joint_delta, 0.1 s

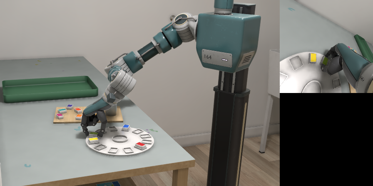R joints 45 36 -54 99 19 -109 99, 558 -211 23, 0 0 -100, 50 -87 0, 21, tips 15 21 124, 15 71 125, 6 44 69, -10 41 61, -21 40 55. Torso joints 689. Base. Camera 1490 767 601, -74 -61 -30, -64 77 3

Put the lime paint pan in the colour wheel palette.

R500500500500500500500506t500496500i500506500m500500503r500500501l500500503 B500500500
